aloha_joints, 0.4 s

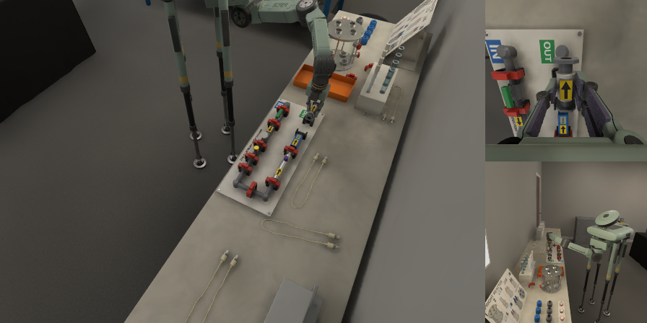R joints 41 109 104 66 68 90 -154, 413 -595 109, 4 6 -100, 77 -64 -1, 29. Torso joints 617. Base. Camera -80 -1505 1080, 11 58 -81, 98 -19 -1
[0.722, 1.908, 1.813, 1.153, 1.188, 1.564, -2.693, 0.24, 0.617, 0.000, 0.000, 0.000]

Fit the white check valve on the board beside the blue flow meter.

[0.828, 1.859, 1.841, 1.077, 1.213, 1.541, -2.722, 0.01, 0.617, 0.000, 0.000, 0.000]
